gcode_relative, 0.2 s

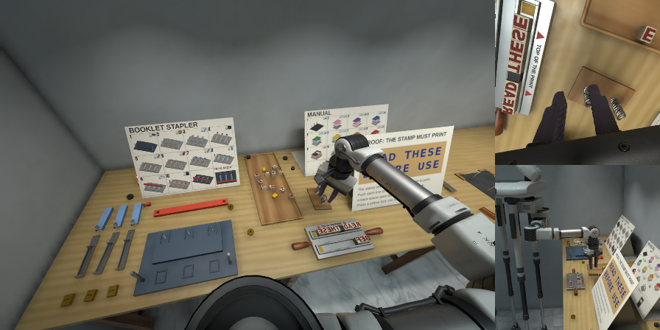R 657 -247 901, 0 0 -100, 69 73 -1, 28. Base. Camera 252 7 1419, 72 6 -69, 8 -100 0

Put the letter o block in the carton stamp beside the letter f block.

G91 G1 X41.3 Y31.7 Z-0.3 A0.0 B0.2 C10.3 S27.8
